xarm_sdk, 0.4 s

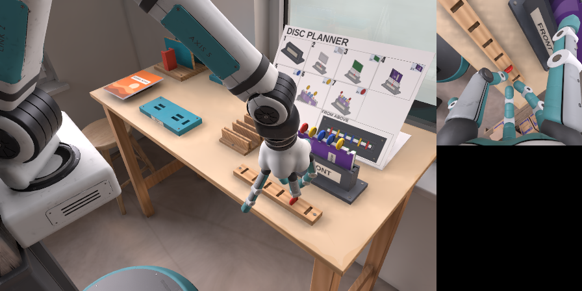R 465 -307 888, 26 2 -97, 6 -100 0, 18, tips 0 -17 146, 108 -35 134, 10 13 146, -10 14 147, -109 -35 133. Camera 70 -624 1395, 44 65 -61, 78 -62 -10
arm.set_servo_cartesian([464.6, -307.0, 887.9, 179.9, -15.0, 3.7])
arm.set_gripper_position(95)
arm.move_thumb(0.0, -16.8, 146.5)
arm.move_index(107.6, -34.7, 134.0)
arm.move_middle(9.7, 13.3, 146.4)
arm.move_ring(-10.0, 14.0, 146.6)
arm.move_little(-109.1, -35.2, 132.7)

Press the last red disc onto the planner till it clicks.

arm.set_servo_cartesian([463.8, -309.5, 875.9, 179.8, -14.9, 3.7])
arm.set_gripper_position(96)
arm.move_thumb(0.0, -16.9, 146.5)
arm.move_index(112.2, -36.1, 129.3)
arm.move_middle(9.5, 13.7, 146.3)
arm.move_ring(-10.0, 14.1, 146.6)
arm.move_little(-113.0, -36.2, 128.7)
